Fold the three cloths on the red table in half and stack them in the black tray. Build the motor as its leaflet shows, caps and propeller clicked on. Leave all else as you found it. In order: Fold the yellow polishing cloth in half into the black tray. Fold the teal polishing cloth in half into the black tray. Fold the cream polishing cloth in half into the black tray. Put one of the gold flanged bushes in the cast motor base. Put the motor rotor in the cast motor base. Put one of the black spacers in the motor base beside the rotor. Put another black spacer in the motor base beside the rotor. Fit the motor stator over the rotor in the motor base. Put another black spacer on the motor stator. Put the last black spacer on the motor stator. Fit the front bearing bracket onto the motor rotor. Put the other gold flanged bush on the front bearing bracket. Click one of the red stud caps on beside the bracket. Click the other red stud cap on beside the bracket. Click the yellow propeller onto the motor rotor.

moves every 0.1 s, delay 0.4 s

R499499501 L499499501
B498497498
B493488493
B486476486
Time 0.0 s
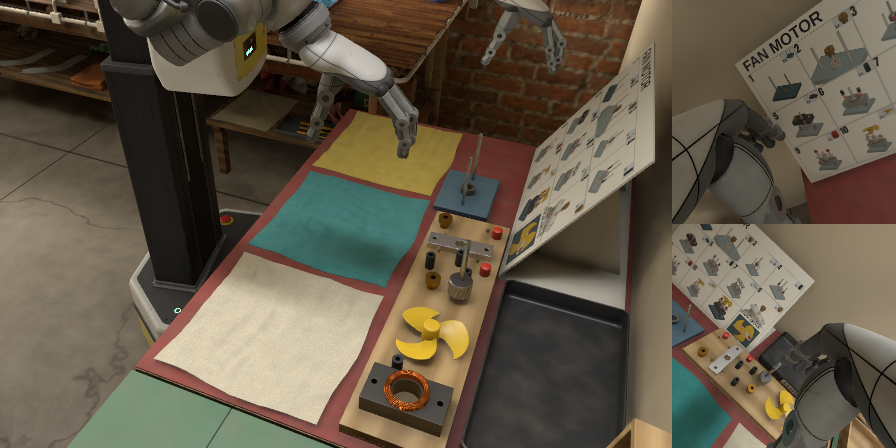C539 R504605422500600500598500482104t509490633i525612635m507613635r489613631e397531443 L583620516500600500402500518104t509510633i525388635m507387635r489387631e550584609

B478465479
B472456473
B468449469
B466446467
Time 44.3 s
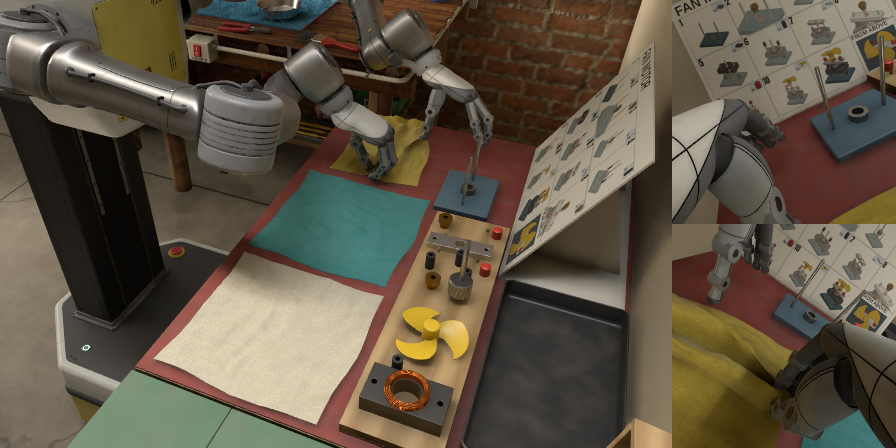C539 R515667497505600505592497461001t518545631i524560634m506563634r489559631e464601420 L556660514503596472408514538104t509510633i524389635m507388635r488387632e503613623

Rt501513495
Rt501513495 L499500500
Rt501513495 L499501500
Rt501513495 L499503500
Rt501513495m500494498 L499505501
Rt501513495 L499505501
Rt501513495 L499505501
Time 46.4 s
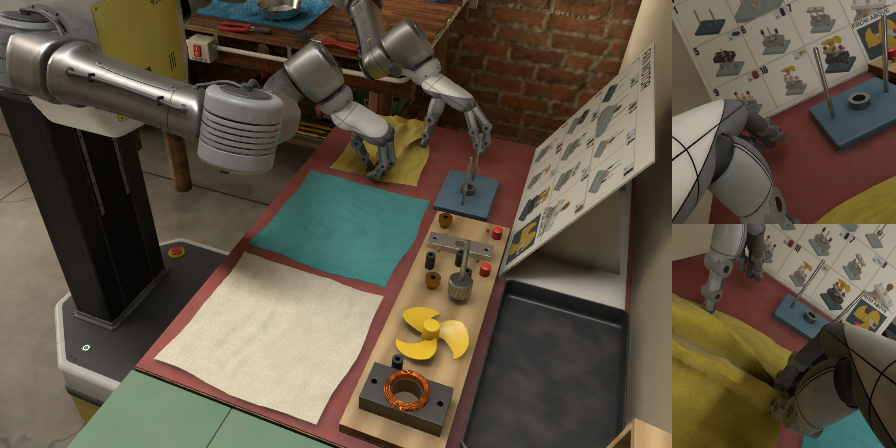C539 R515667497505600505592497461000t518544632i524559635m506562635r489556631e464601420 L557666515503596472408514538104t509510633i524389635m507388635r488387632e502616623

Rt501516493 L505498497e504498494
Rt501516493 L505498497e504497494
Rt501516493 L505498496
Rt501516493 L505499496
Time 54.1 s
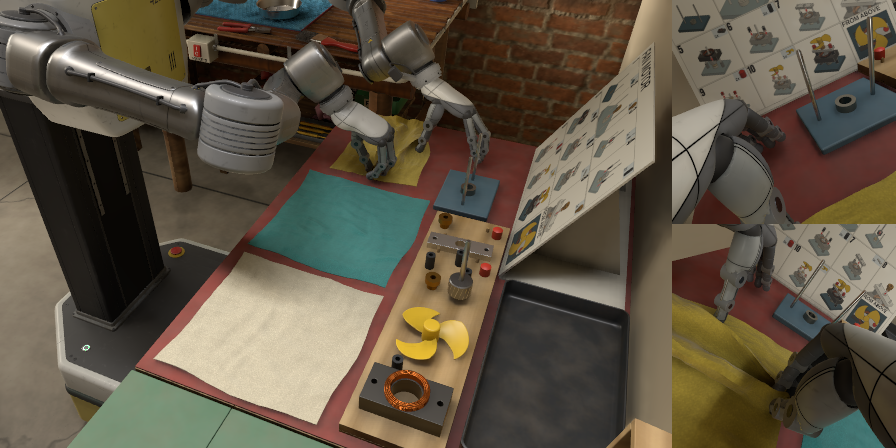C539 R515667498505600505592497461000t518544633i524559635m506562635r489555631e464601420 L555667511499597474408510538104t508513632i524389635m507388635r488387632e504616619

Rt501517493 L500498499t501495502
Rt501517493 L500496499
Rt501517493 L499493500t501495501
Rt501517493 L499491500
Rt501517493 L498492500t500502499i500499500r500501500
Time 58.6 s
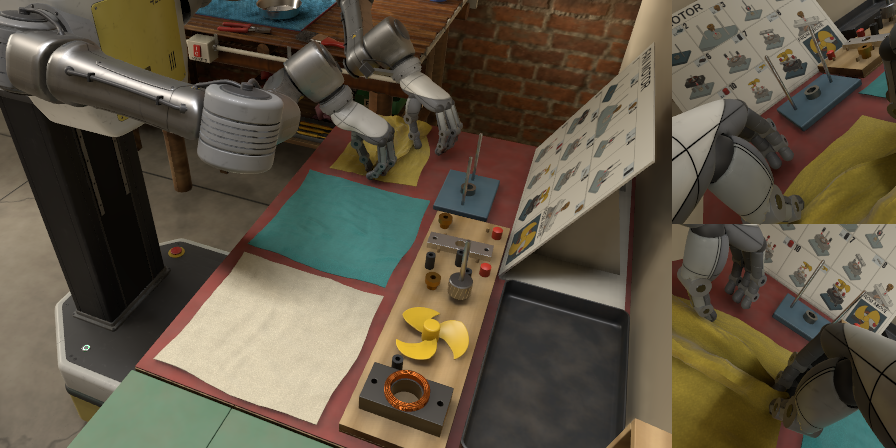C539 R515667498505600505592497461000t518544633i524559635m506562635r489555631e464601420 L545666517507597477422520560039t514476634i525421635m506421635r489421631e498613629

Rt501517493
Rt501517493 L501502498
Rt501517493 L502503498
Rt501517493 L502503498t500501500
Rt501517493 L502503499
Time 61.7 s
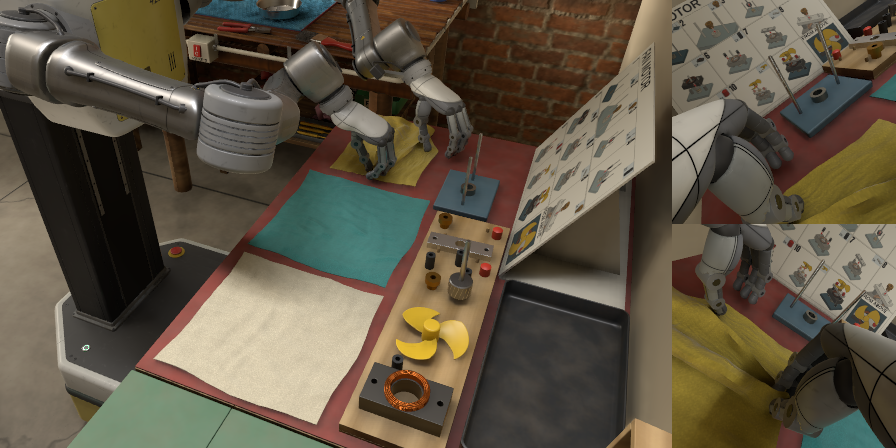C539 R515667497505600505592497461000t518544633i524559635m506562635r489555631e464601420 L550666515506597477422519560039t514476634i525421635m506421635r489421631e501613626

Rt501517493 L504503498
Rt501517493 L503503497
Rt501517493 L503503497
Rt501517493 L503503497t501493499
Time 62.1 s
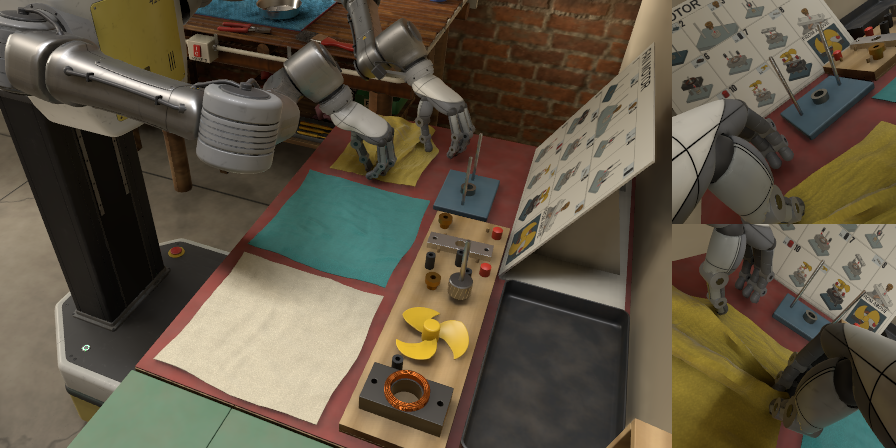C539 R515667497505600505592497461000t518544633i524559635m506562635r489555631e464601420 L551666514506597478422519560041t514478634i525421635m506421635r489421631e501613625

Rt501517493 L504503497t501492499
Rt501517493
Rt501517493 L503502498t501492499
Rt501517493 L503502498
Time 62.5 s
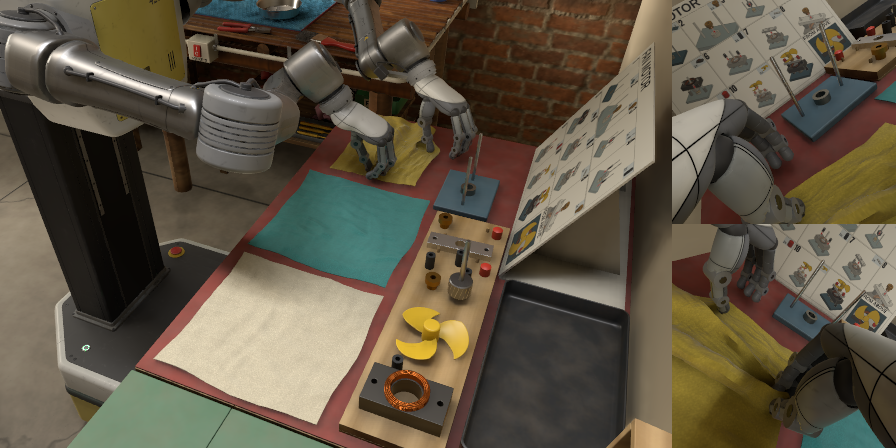C539 R515667498505600505592497461000t518544633i524559635m506562635r489555631e464601420 L552666513506597478422518560042t514479634i525421635m506421635r489421631e502613624

Rt501517493 L504502497
Rt501517493
Rt501517493 L503501498
Rt501517493 L503501498t501497500
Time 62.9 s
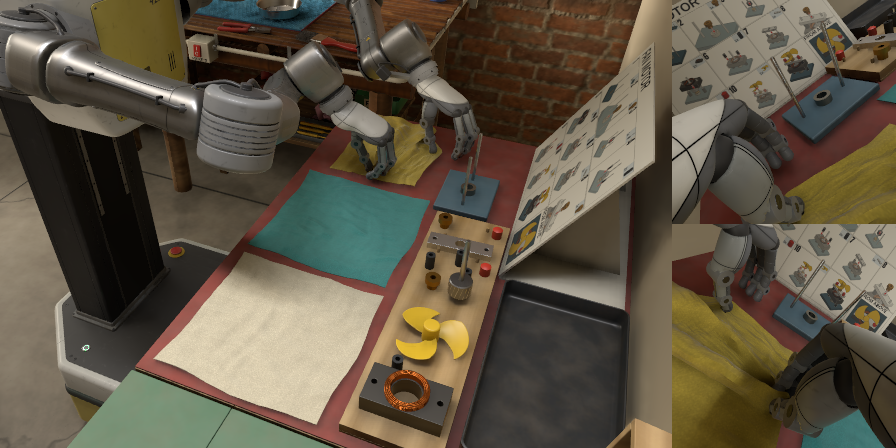C539 R515667498505600505592497461000t518544633i524559635m506562635r489555631e464601420 L553666513506597478422518560039t514477634i525421635m506421635r489421631e502613623

Rt501517493 L503501498t500498500
Rt501517493 L502501498
Rt501517493 L502502498t500498500
Rt501517493 L502502498t500498500
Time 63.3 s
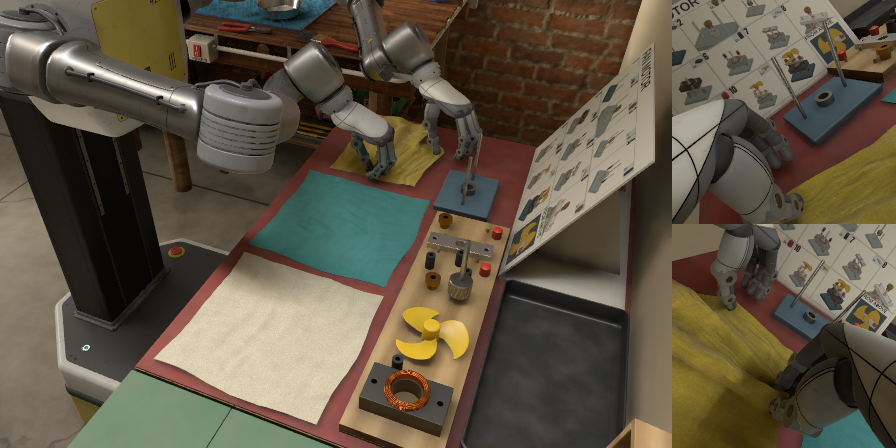C539 R515667497505600505592497461000t518544633i524559635m506562635r489555631e464601420 L554667512506597477422519560037t515474634i525421635m506421635r489421631e503614623

Rt501517493 L502502498t500498500
Rt501517493
Rt501517493 L502502499
Rt501517493 Lt501496499
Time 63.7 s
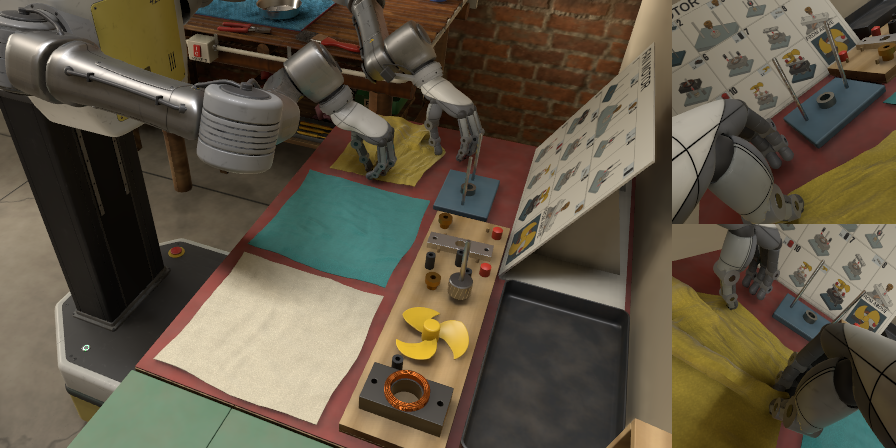C539 R515667497505600505592497461000t518544633i524559635m506562635r489555631e464601420 L555666511506597477422519560039t514476634i525421635m506421635r489421631e503614622

Rt501517493
Rt501517493
Rt501517493 L501502499
Rt501517493
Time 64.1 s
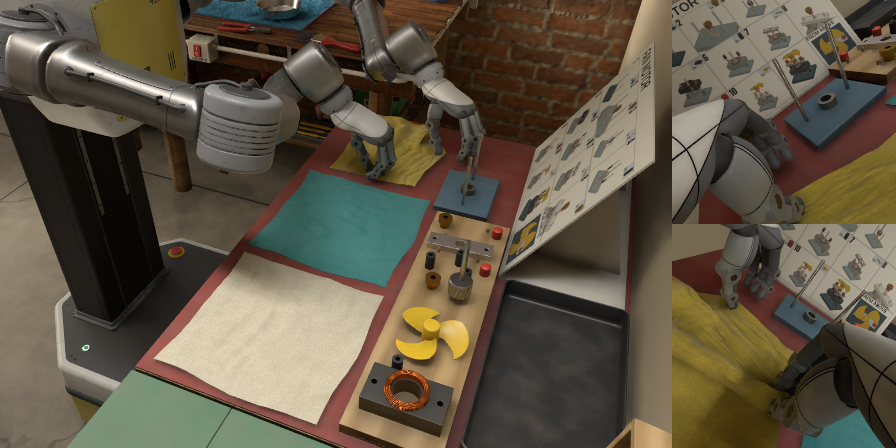C539 R515667497505600505592497461000t518544633i524559635m506562635r489555631e464601420 L556666511506597477422519560041t514478634i525421635m506421635r489421631e503614621

Rt501517493
Rt501517493 L500500500
Rt501517493 L500497500
Rt501517493 L501492501e501492501
Rt501517493 L501486502
Rt501517493 L500484505t500502500
Rt501517493 L500486508
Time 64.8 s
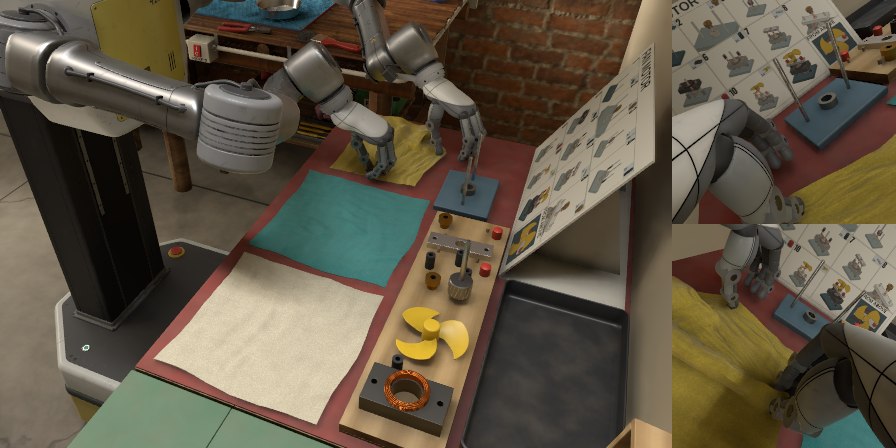C539 R515667498505600505592497461000t518544633i524559635m506562635r489555631e464601420 L556666511506597478422519560040t514477634i525421635m506421635r489421631e503614621

Rt501517493 L501488511t499503501
Rt501517493 L502490514
Rt501517493 L502492517
Rt501517493 L503494520
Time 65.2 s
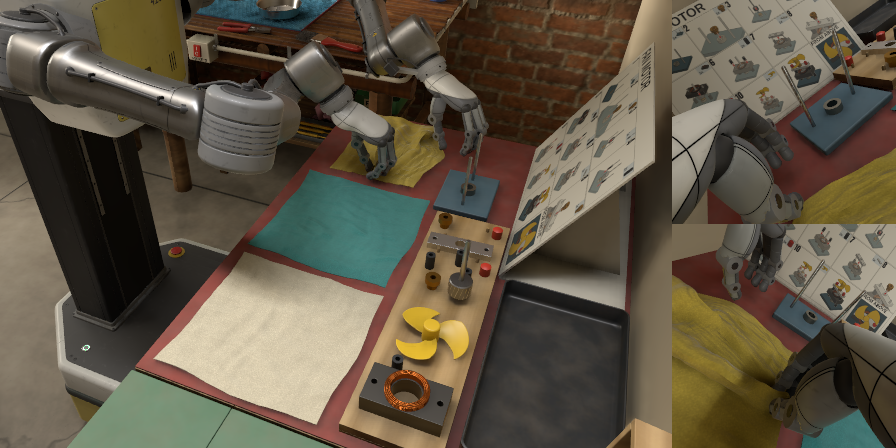C539 R515667497505600505592497461000t518544633i524559635m506562635r489555631e464601420 L557662512507597477422519560037t515474633i525421635m506421635r489421631e503610623

Rt501517493 L502495518
Rt501517493 L502497515
Rt501517493 L501498509
Rt501517493
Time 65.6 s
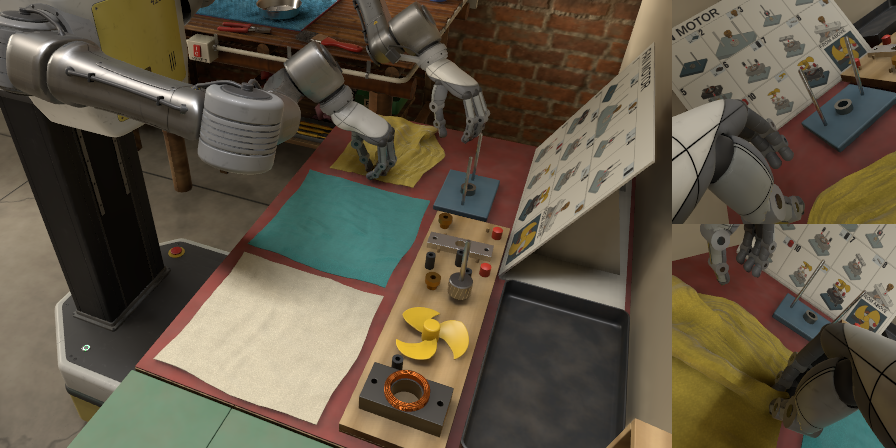C539 R515667497505600505592497461000t518544633i524559635m506562635r489555631e464601420 L558659517507597477422520560040t514477634i525421635m506421635r489421631e501605627

Rt501517493
Rt501517493
Rt501517493
Rt501517493 L498500499
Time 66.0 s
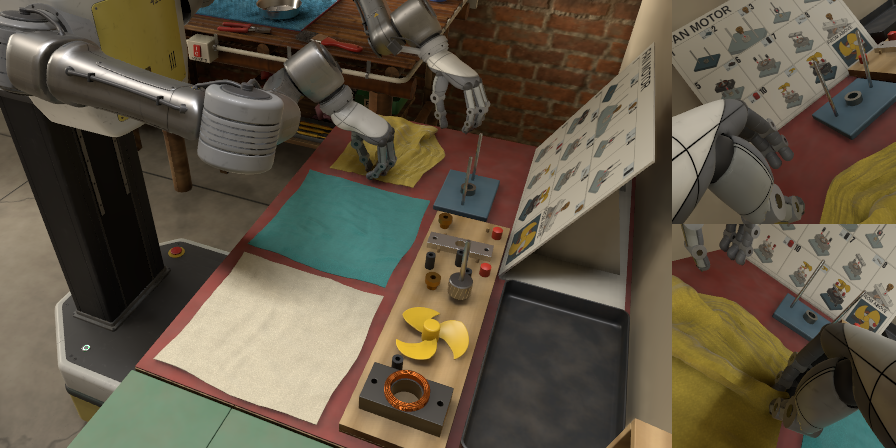C539 R515667498505600505592497461000t518544633i524559635m506562635r489555631e464601420 L559657524507597477422520560040t514477634i525421635m506421635r489421631e498603631

Rt501517493 L496501498
Rt501517493 L494503497
Rt501517493 L492505495
Rt501517493 L491507495
Rt501517493 L491508495
Rt501517493 L493508497
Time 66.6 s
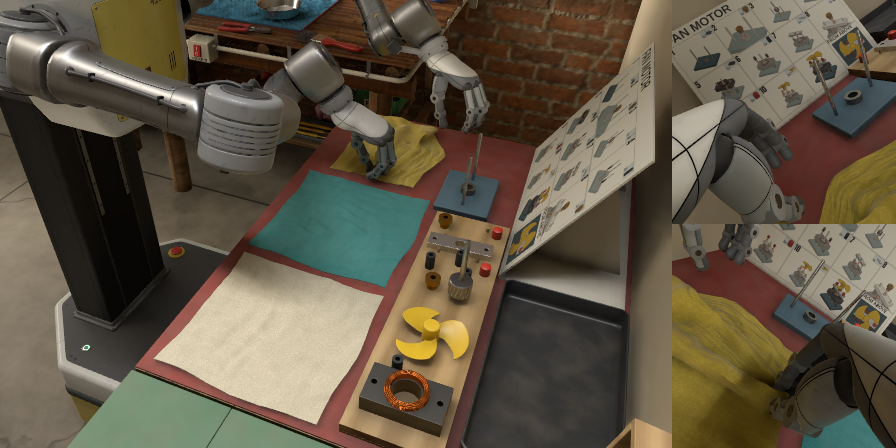C539 R515667497505600505592497461000t518544633i524559635m506562635r489555631e464601420 L559658524507597477422519560040t514477634i525421635m506421635r489421631e498603631

Rt501517493 L493508498
Rt501517493 L494509499
Rt501517493 L494510500
Rt501517493 L496509501
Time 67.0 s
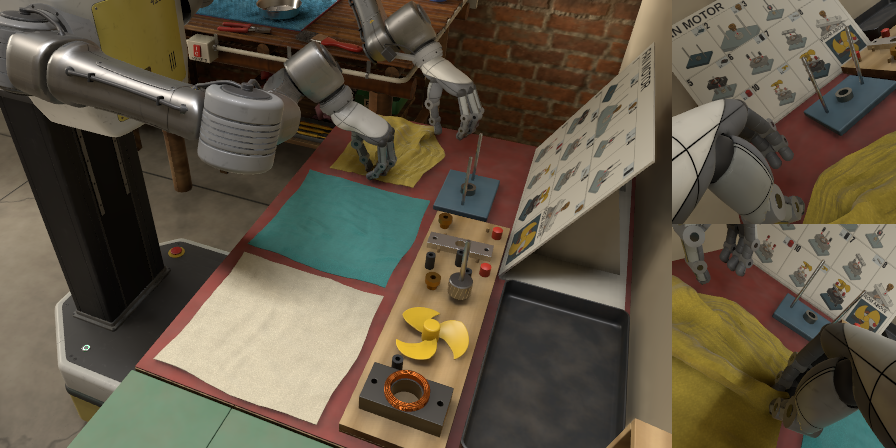C539 R515667497505600505592497461000t518544633i524559635m506562635r489555631e464601420 L556661522507597477422519560040t514477634i525421635m506421635r489421631e498606631

Rt501517493 L497507501
Rt501517493 L498503500
Rt501517493 L498503500
Rt501517493 Lt500501500
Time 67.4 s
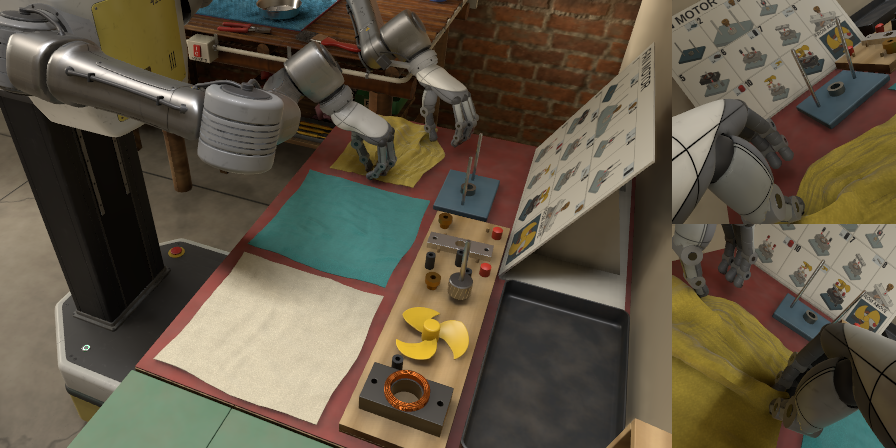C539 R515667497505600505592497461000t518544633i524559635m506562635r489555631e464601420 L554665522507597477422520560040t514477634i525421635m506421635r489421631e498609631

Rt501517493
Rt501517493 Lt500502500
Rt501517493 L500502499
Rt501517493
Rt501517493 L500502499t500502500
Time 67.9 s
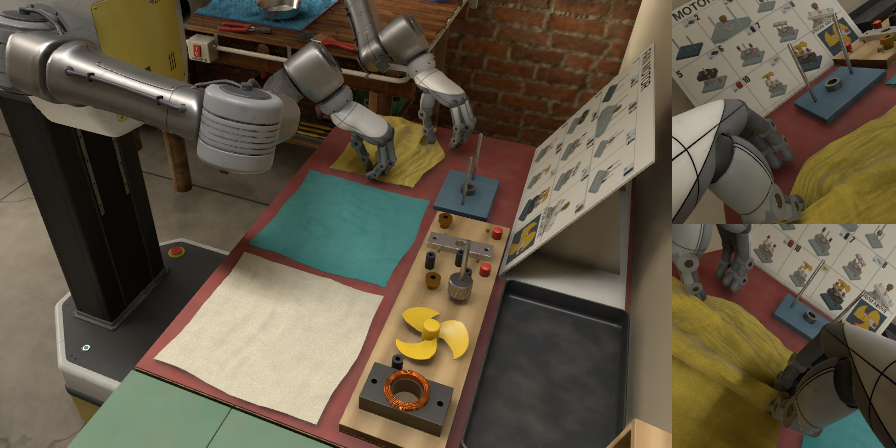C539 R515667498505600505592497462000t518544633i524559635m506562635r489555631e464601420 L553666522507597477422519560039t514476634i525421635m506421635r489421631e497610631

Rt501517493 L501502499
Rt501517493 L501502499
Rt501517493 L502502499
Rt501517493 L502502499
Rt501517493 L503502499t500499501
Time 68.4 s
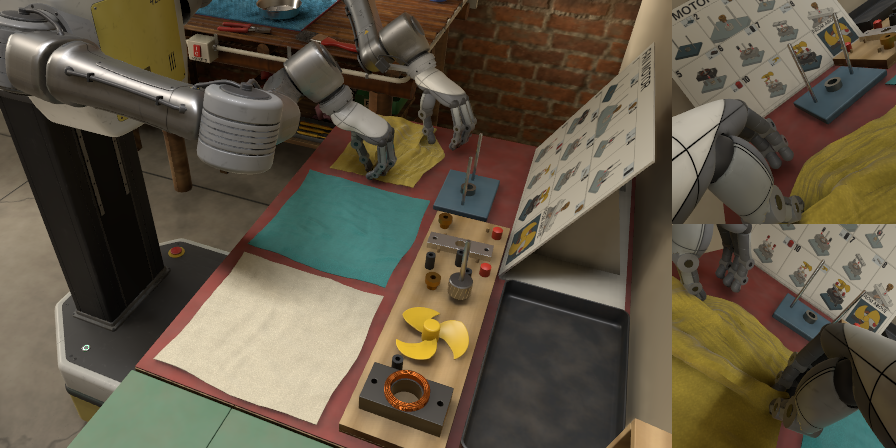C539 R515667497505600505592497461000t518544633i524559635m506562635r489555631e464601420 L553666522506597477422519560040t514477634i525421635m506421635r489421631e498610631

Rt501517493 L503503499
Rt501517493 L503503499t500497500
Rt501517493 L504503500t501495500
Rt501517493 L504504500t501494500
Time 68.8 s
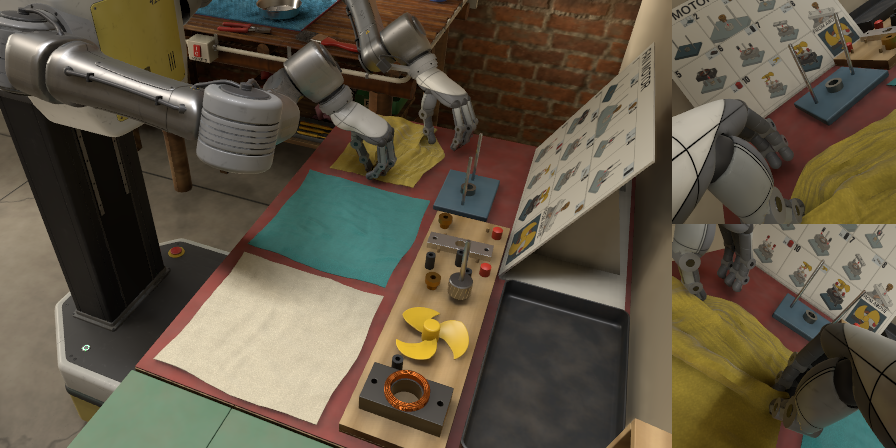C539 R515667497505600505592497461000t518544633i524559635m506562635r489555631e464601420 L554666522506597477422519560043t514480634i525421635m506421635r489421631e498610630

Rt501517493 L504503499t501493500
Rt501517493 L504503499
Rt501517493 L505503499t501492499
Rt501517493 L504503499t502491499
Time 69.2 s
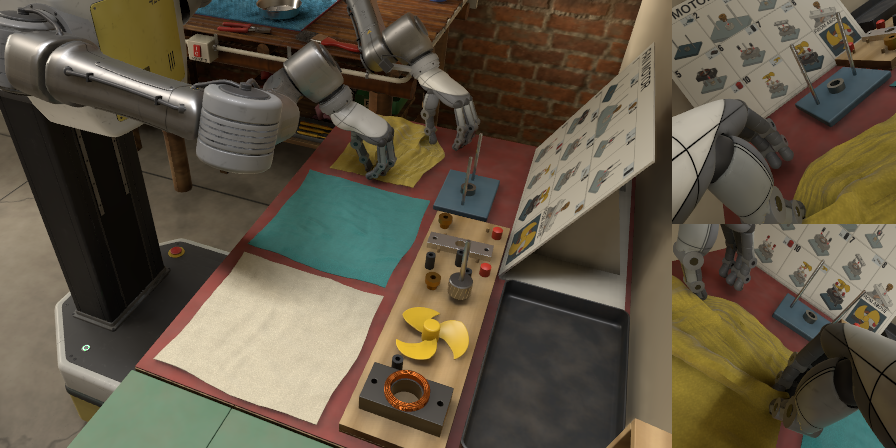C539 R515667497505600505592497461000t518544633i524559635m506562635r489555631e464601420 L555666521506597477422519560044t513481634i525421635m506421635r489421631e499610630

Rt501517493 L504503498
Rt501517493 L503503498t501492499
Rt501517493 L503503498t501492499
Rt501517493 L503502498
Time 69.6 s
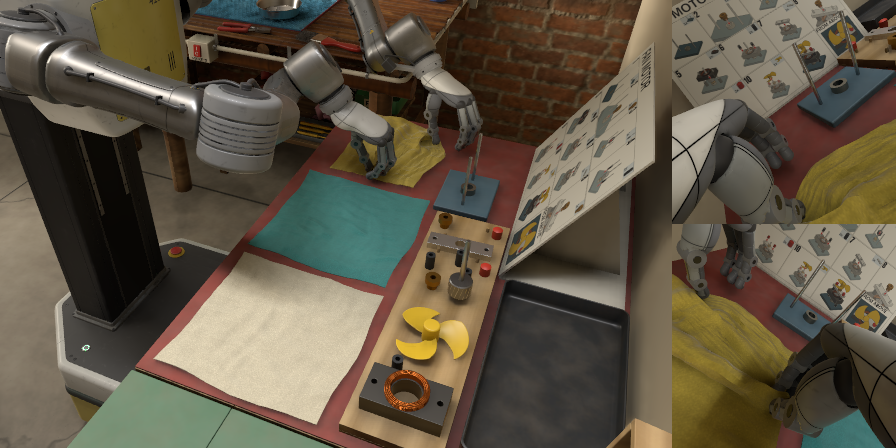C539 R515667498505600505592497461000t518544633i524559635m506562635r489555631e464601420 L556666521506597478422518560043t514480635i525421635m506421635r489421631e499610629

Rt501517493 L504502498t501492499
Rt501517493 L504502498
Rt501517493 L503502498
Rt501517493 L503501498t501496499
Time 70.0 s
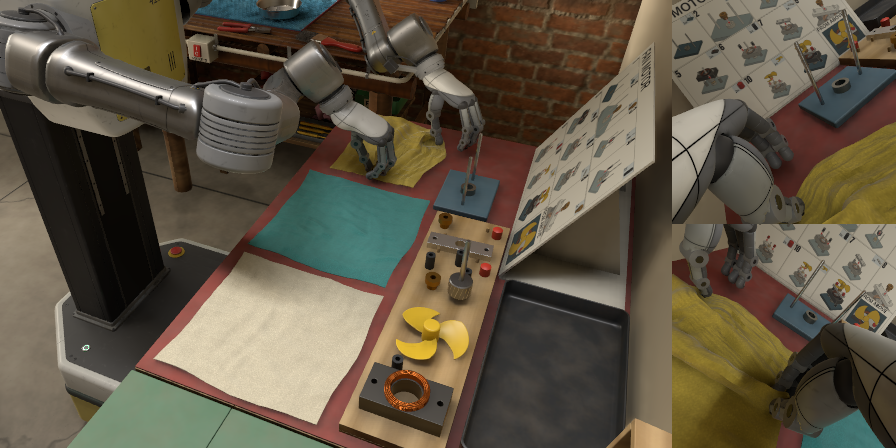C539 R515667498505600505592497461000t518544633i524559635m506562635r489555631e464601420 L558666521506597478422519560040t514478634i525421635m506421635r489421631e499610628

Rt501517493 L503501498t501497500
Rt501517493 L503501498t500498500
Rt501517493 L503501499t500499500
Rt501517493 L503501499t500499500
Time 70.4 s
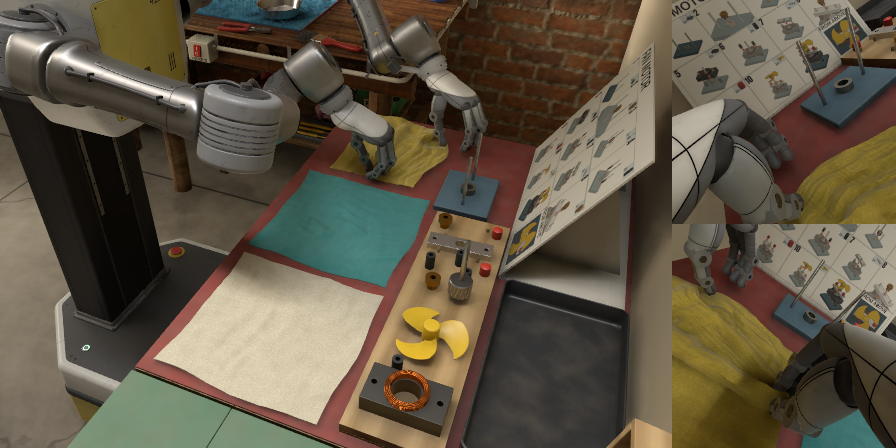C539 R515667498505600505592497461000t518544633i524559635m506562635r489555631e464601420 L559666520506597477422519560037t514474634i525421635m506421635r489421631e500610628

Rt501517493 L503501499t500499500
Rt501517493 L503501499t500499500
Rt501517493 L503501499t500499500
Rt501517493 L503501499
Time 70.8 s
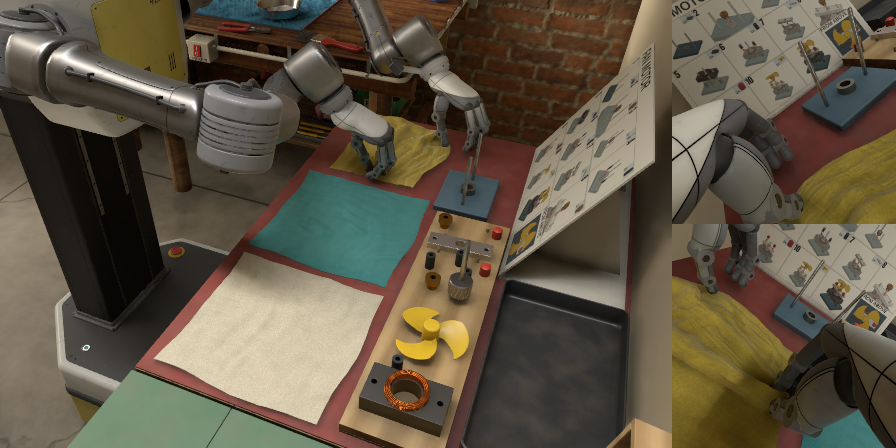C539 R515667497505600505592497461000t518544633i524559635m506562635r489555631e464601420 L560666520506597477422519560038t514475634i525421635m506421635r489421631e500610627

Rt501517493 L503501498t500499500e503499496
Rt501517493 L503502498t500499500
Rt501517493 L503502499t500499500
Rt501517493 L503502499
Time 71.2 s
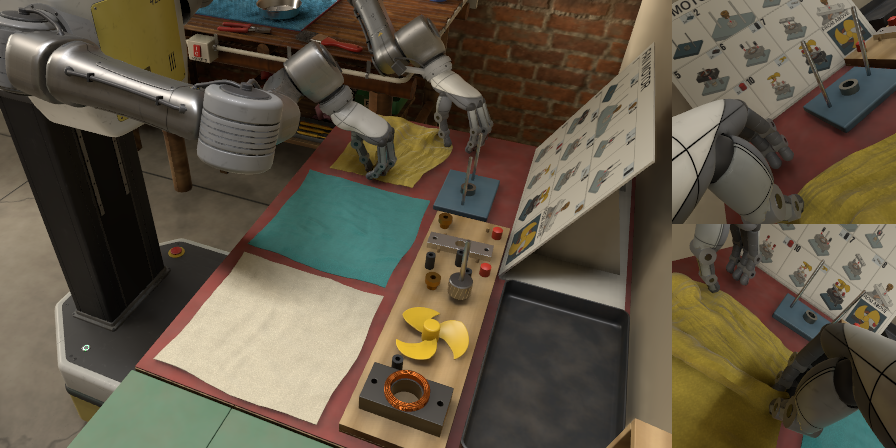C539 R515667497505600505592497461000t518544633i524559635m506562635r489555631e464601420 L561666519506597477422519560039t514476634i525421635m506421635r489421631e501610626

Rt501517493 L503502499
Rt501517493 L503502499
Rt501517493 L503502499
Rt501517493
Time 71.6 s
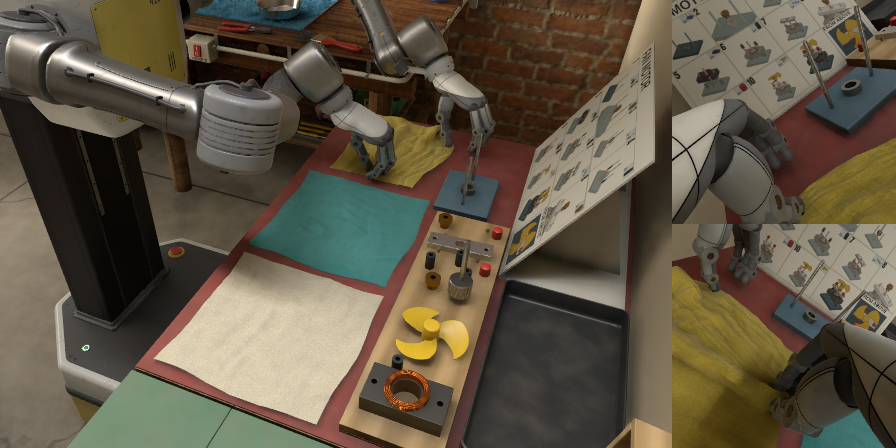C539 R515667497505600505592497461000t518544633i524559635m506562635r489555631e464601420 L562666519506597477422519560041t514478634i525421635m506421635r489421631e502609625

Rt501517493 L502502499t501496500
Rt501517493
Rt501517493 L502502499
Rt501517493 Lt501495499
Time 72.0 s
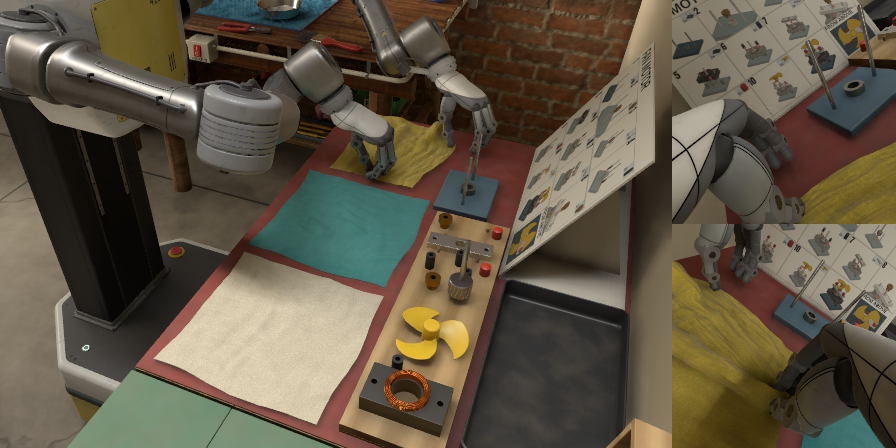C539 R515667497505600505592497461000t518544633i524559635m506562635r489555631e464601420 L563666519506597477422519560041t514479634i525421635m506421635r489421631e502609625

Rt501517493
Rt501517493 Lt501494499
Rt501517493
Rt501517493
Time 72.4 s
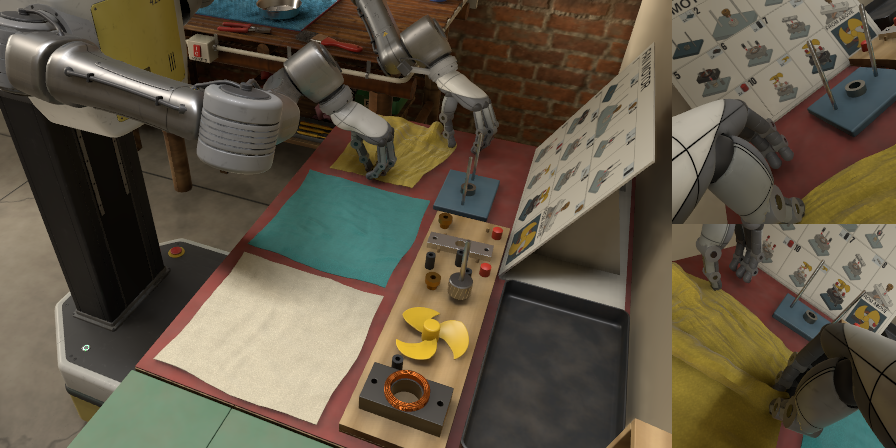C539 R515667498505600505592497461000t518544633i524559635m506562635r489555631e464601420 L564666518506597477422519560042t514479634i525421635m506421635r489421631e502609624

Rt501517493
Rt501517493
Rt501517493 L500499500t501495500
Rt501517493 L500495500
Rt501517493 L500488501500500500500t500498500
Rt501517493 L499481502500499500500t499503500
Rt501517493 L496477507501497500500t499505500i500499500m500499500r500499500
Rt501517493 L490476514503495502500
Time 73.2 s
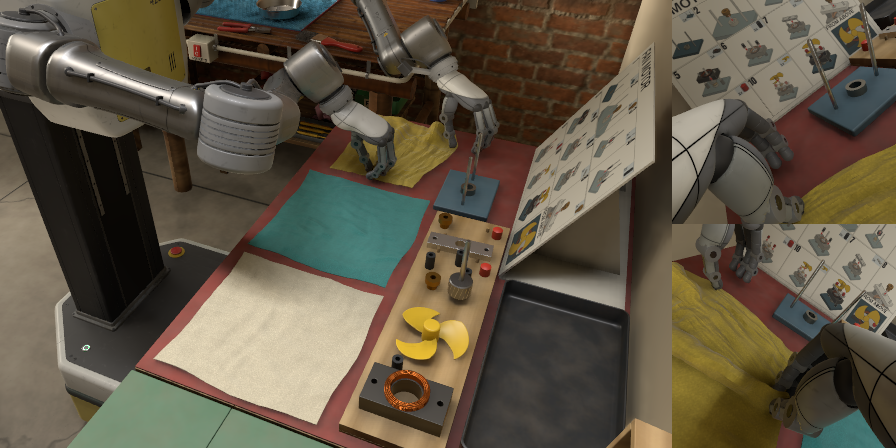C539 R515667498505600505592497461000t518544633i524559635m506562635r489555631e464601420 L564666519506597477422519560040t514477634i525421635m506421635r489421631e502609624

Rt501517493 L484477520504493503500t499504500i500498500m500498500r500498500
Rt501517493 L477480523504493503500
Rt501517493 L474486524504493503500i500498500r500498500
Rt501517493 L473492523504494503500m500499500
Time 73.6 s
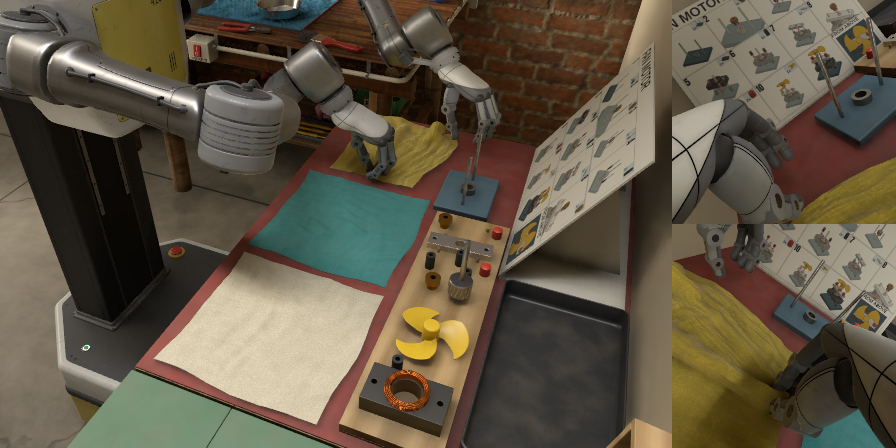C539 R515667497505600505592497461000t518544633i524559635m506562635r489555631e464601420 L564661519506597477422519559037t514475634i525421635m506421635r489421631e502605626

Rt501517493 L474497521504494503500t500501500m500499500r500498500
Rt501517493 L473499520504495502500i500499500r500499500e488487512
Rt501517493 L472499519503495502500t500502500i500499500m500499500r500499500
Rt501517493 L471499518503495503500i500499500m500499500
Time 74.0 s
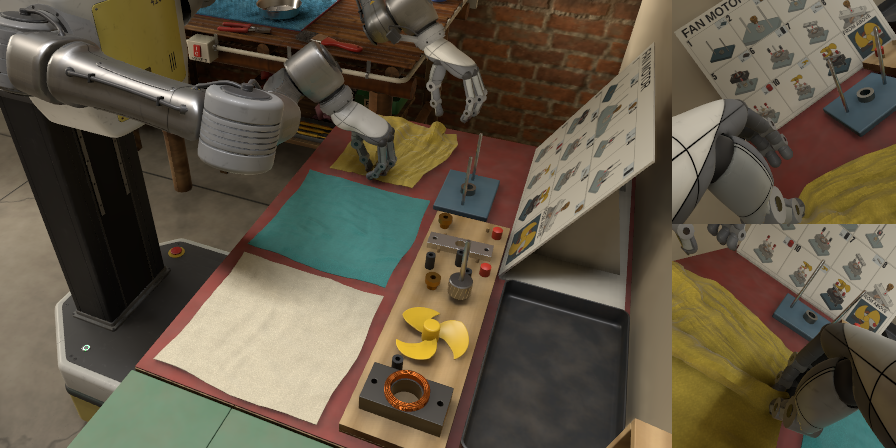C539 R515667498505600505592497461000t518544633i524559635m506562635r489555631e464601420 L556652529505598483415513551044t514479634i525419635m506419635r489419631e497597633

Rt501517493 L472500517503496503500i500499500m500499500r500499500
Rt501517493 L474500515503496502500m500499500
Rt501517493 L479500512502497502500
Rt501517493 L484499508
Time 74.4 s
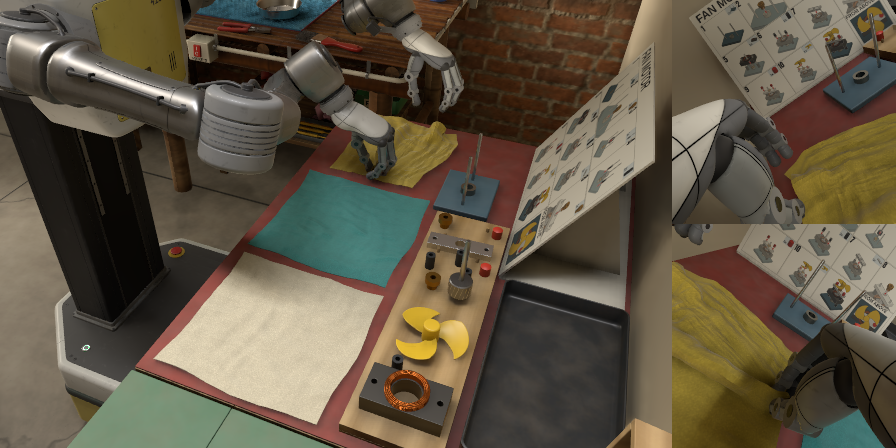C539 R515667497505600505592497461000t518544633i524559635m506562635r489555631e464601420 L545652538503599488411508544046t514480634i525418635m506418635r489417631e491592639

Rt501517493 L490499504501499501500
Rt501517493 L495499501
Rt501517493
Rt501517493
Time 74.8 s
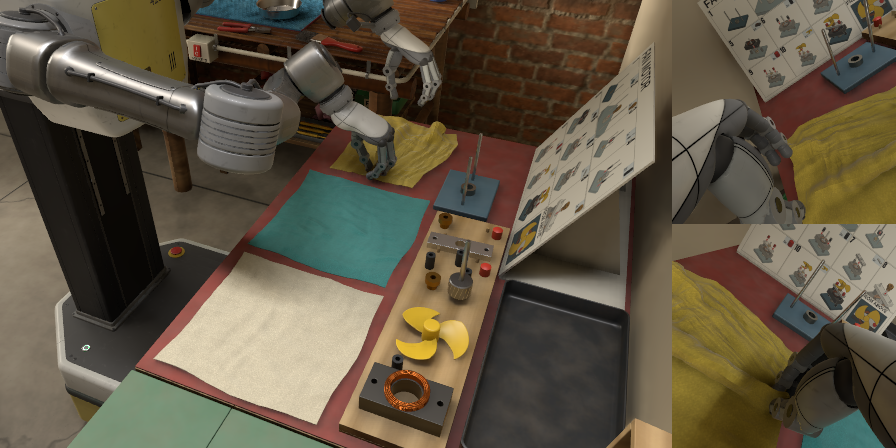C539 R515667498505600505592497461000t518544633i524559635m506562635r489555631e464601420 L536652544501600491408505540048t513481634i525417635m506417635r489416631e486589644

Rt501517493
Rt501517493 L499500499
Rt501517493 L501500498
Rt501517493 L503502496
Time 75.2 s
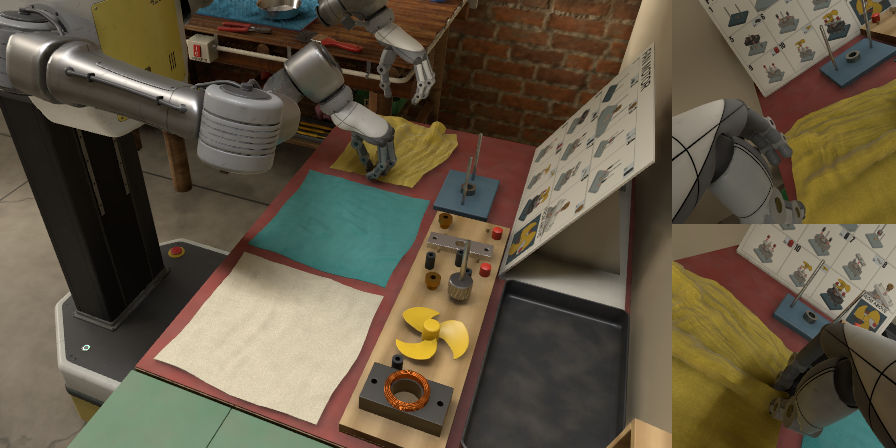C539 R515667497505600505592497461000t518544633i524559635m506562635r489555631e464601420 L533652546500600492408503538048t513481634i525417635m506417635r489416631e485588645

Rt501517493 L505503494
Rt501517493 L507505492t500497500i500501500m500501500r500501500
Rt501517493 L509506492499500499500t500492499i500504499m500502499
Rt501517493 L508508492t500499500i500501500m500501500r500502500
Rt501517493 L507509493499500499500t500494500i500504500m500502500
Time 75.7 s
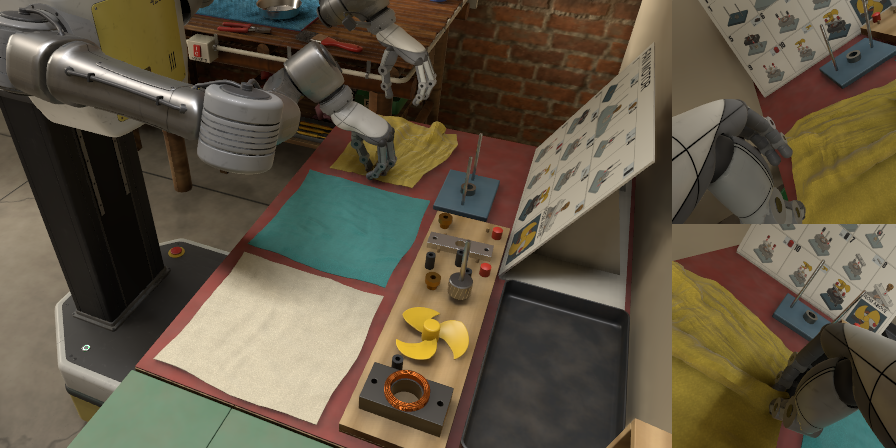C539 R515667497505600505592497461000t518544633i524559635m506562635r489555631e464601420 L534653545500600492408503538048t513481634i525417635m506417635r489416631e485589644

Rt501517493 L505509493499500499500t500502501i500500501m500501501
Rt501517493 L504510494499500499500t500497500i500501500m500501500r500501500
Rt501517493 L503510496t499503500i500499500m500501500
Rt501517493 L501511497
